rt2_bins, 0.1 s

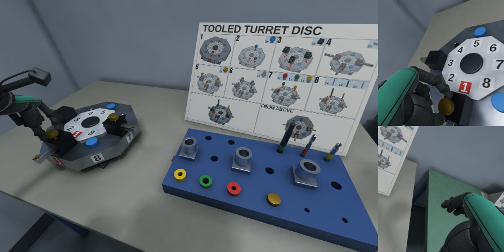R 372 -401 306, 0 1 -100, 90 -43 0, 96, tips 15 -12 123, 21 106 124, 4 106 125, -13 107 122, -28 104 102. L 351 508 104, 0 0 -100, -72 -69 0, 5, tips 1 -32 124, 31 -60 126, 7 -45 69, -10 -42 63, -22 -41 56. Base. Head 17 32. Camera 153 26 384, 72 25 -65, 29 -96 -5

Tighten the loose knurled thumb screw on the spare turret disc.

0 128 128 128 128 128 128 0 128 128 128 128 128 128 128 128 128 128 128 128 128 128 128 128 128 128 128 128 128 226 132 131 128 125 126 128 128 128 128 128 128 128 128 128 128 128 128 128 128 128
